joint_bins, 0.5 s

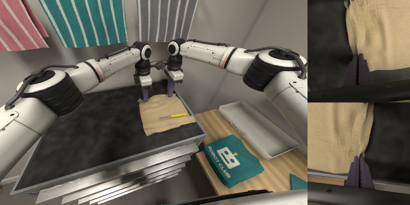R joints 94 21 -97 58 97 -87 -62, 597 -170 975, 0 1 -100, 99 14 0, 2. L joints 90 -7 -87 39 88 -91 -35, 576 -24 974, 1 0 -100, -99 -15 -1, 3. Torso joints 402. Base. Head -8 45. Camera 149 -11 1373, 70 -10 -71, -14 -99 0

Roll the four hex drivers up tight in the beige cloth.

128 130 128 132 127 128 130 1 128 129 128 132 128 127 130 4 128 128 128 128 128 128
